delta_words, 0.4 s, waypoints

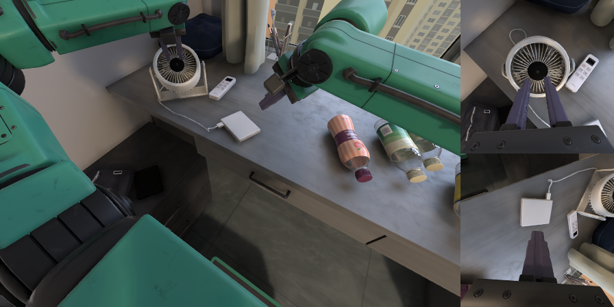R 85 285 377, -30 84 45, -47 -54 70, 0. L -163 253 560, -13 85 52, 97 -1 26, 24. Camera 416, 0 79 62, 100 0 0

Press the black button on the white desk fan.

R left 1 tipaway 0 open 40 L left 1 down 4 away 4 close 24
